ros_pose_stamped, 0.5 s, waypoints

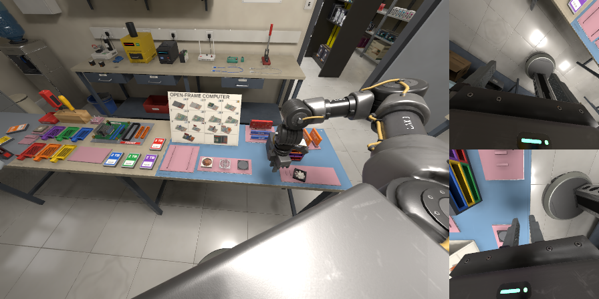R 381 -383 128, 0 0 -100, -96 27 0, 21. L 477 413 439, 0 0 -100, 0 -100 0, 110. Base. Camera 118 -31 704, 59 -25 -77, -39 -92 0
right_pose: {position: {x: 0.3806, y: -0.3827, z: 0.1281}, orientation: {x: -0.605, y: 0.796, z: -0.001, w: 0.002}}
right_gripper: {position: 0.0207}
left_pose: {position: {x: 0.4769, y: 0.4131, z: 0.4392}, orientation: {x: -1.000, y: 0.000, z: -0.001, w: 0.000}}
left_gripper: {position: 0.1100}
base: {forward: 0.0000, left: 0.0000, turn_left: 0.000}

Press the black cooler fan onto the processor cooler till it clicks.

right_pose: {position: {x: 0.3824, y: -0.3821, z: 0.1272}, orientation: {x: -0.609, y: 0.794, z: -0.003, w: -0.002}}
left_pose: {position: {x: 0.4777, y: 0.4149, z: 0.4372}, orientation: {x: -1.000, y: 0.000, z: 0.000, w: -0.001}}
base: {forward: -0.0378, left: 0.0013, turn_left: -0.067}
